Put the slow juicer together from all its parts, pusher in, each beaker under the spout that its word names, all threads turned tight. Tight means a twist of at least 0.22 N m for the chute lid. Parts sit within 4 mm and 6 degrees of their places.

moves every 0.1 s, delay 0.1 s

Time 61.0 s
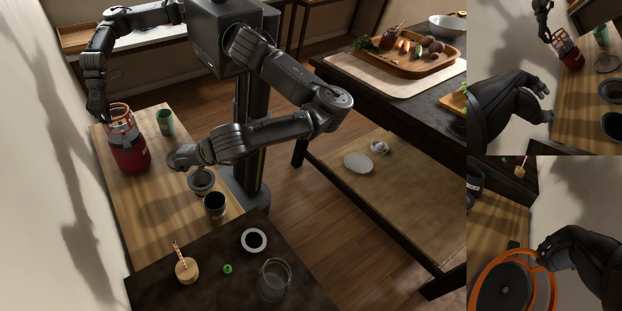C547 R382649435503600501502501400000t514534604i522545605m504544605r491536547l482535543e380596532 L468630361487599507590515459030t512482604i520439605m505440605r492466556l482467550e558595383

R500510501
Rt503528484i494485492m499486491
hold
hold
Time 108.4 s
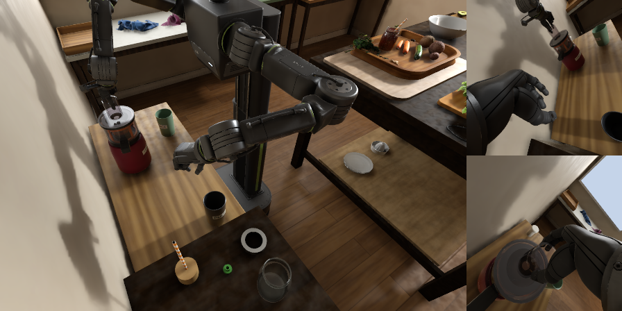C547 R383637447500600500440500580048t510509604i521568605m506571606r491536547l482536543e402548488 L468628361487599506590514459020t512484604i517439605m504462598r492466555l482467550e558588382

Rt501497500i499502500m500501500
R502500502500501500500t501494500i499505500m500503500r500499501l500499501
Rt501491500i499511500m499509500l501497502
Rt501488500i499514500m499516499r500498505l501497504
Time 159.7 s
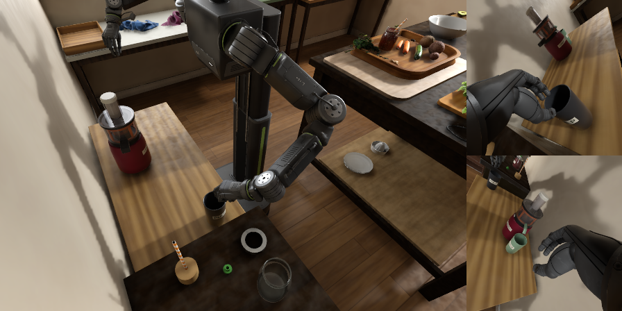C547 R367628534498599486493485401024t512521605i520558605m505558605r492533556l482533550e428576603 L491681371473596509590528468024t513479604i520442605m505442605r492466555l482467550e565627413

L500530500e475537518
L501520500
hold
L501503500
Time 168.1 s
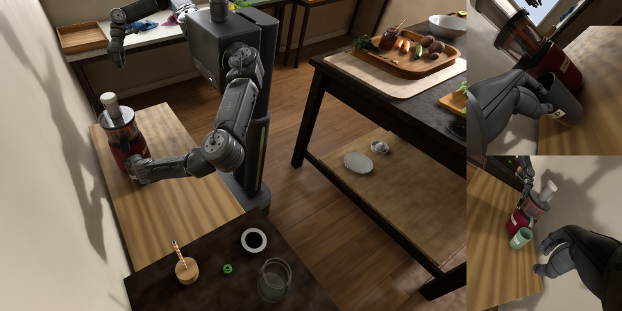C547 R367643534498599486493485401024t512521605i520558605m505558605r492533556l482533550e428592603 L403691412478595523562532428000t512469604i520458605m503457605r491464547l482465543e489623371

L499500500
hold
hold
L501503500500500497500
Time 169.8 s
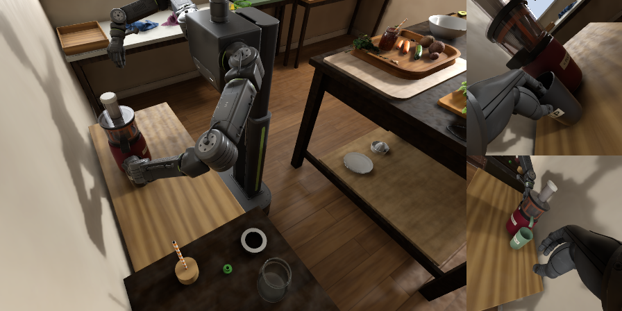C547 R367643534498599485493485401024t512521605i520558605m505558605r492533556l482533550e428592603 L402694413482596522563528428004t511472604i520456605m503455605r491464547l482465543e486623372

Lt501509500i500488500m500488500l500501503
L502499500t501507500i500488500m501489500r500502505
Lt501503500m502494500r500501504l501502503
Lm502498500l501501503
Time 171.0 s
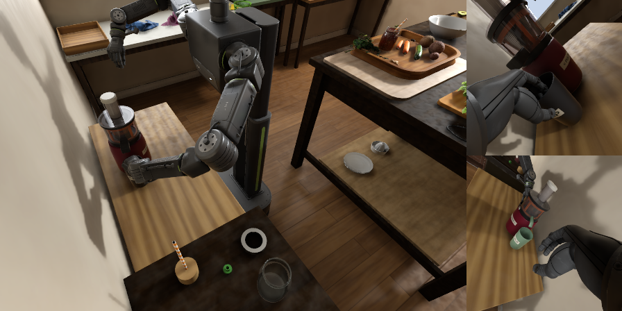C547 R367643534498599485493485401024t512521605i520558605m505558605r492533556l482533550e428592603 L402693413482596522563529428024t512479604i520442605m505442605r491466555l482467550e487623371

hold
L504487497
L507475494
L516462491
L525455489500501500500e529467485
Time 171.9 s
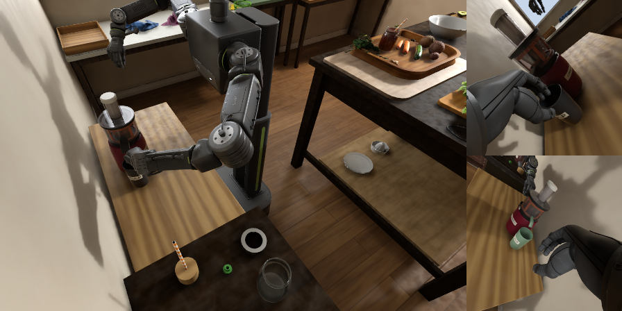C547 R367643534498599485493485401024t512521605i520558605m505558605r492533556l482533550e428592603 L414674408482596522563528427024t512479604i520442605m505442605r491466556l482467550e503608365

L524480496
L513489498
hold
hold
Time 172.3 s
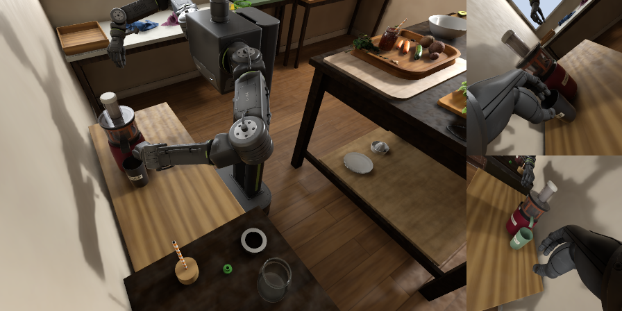C547 R367643534498599485493485401024t512521605i520558605m505558605r492533556l482533550e428592603 L421668406482596522563528427024t512479604i520442605m505442605r491466556l482467550e509606364

hold
hold
hold
hold
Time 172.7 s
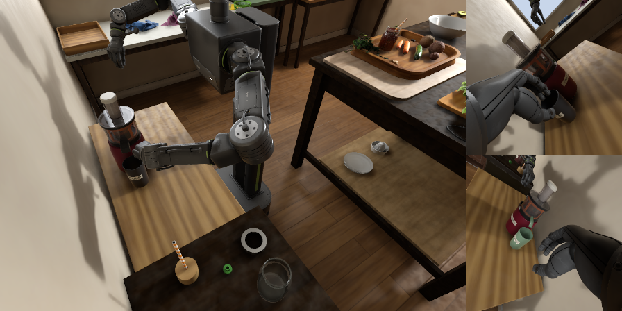C547 R367643534498599486493485401024t512521605i520558605m505558605r492533556l482533550e428592603 L421668406482596522563528427024t512479604i520442605m505442605r491466556l482467550e509606364

hold
hold
hold
hold
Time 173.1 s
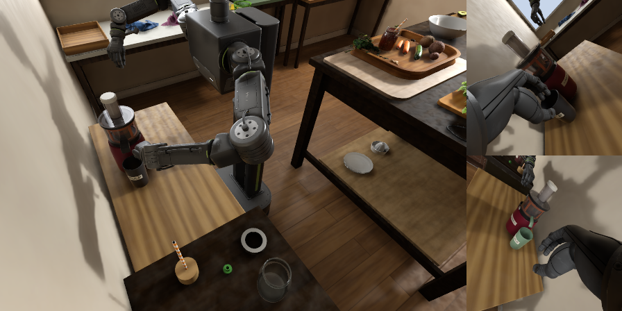C547 R367643534498599486493485401024t512521605i520558605m505558605r492533556l482533550e428592603 L421668406483596522563528427024t512479604i520442605m505442605r491466556l482467550e509606364

hold
hold
hold
hold
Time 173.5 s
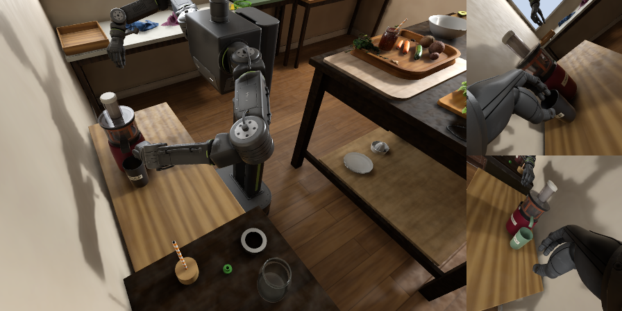C547 R367643534498599486493485401024t512521605i520558605m505558605r492533556l482533550e428592603 L421668406483596522563528427024t512479604i520442605m505442605r491466556l482467550e509606364

done
